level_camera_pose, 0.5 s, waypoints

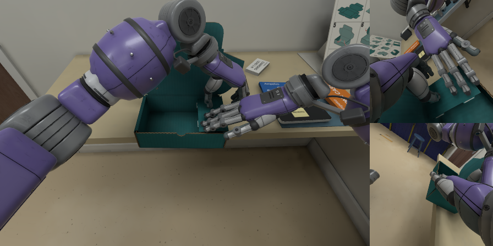R 146 340 269, -8 100 1, -99 -8 12, 29, tips 56 104 74, 26 144 97, 4 152 105, -18 145 97. L 98 307 353, 0 100 9, -100 0 2, 48, tips 15 -15 124, 21 -78 125, 4 -79 125, -12 -79 121. Base. Head 0 47. Camera 1144, 0 73 68, 100 0 0
R536585317492600501401492512029t500500500i500500500m500500500r500500500 L524577338500600509400500502048t500500500i500500500m500500500r500500500 B500500500 E500500

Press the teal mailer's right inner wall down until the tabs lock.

R541581317491600501401491511031t500501500m500504492r500499501 L524577338500600508400500502048m500499500
